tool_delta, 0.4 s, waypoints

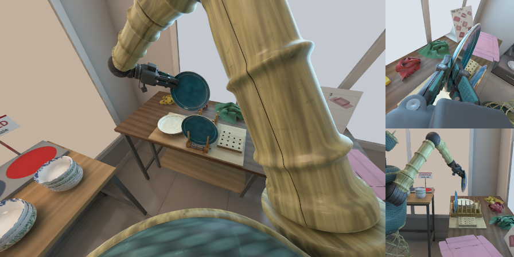R -93 265 611, 89 40 22, 18 13 -97, 6. Base. Head -11 43. Camera 609, 0 68 73, 100 0 0

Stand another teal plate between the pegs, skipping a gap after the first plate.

R481544581496500516494 B500500500
